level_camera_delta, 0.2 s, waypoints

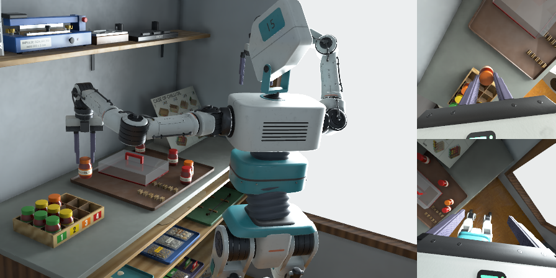R 244 401 1963, 0 100 0, 97 0 24, 128. L -410 650 1530, 0 100 0, 96 0 29, 40. Base. Camera 1679, 3 33 94, 100 -8 0

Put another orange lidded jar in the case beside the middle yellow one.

R500500500 L489499452500500500490 B500500500
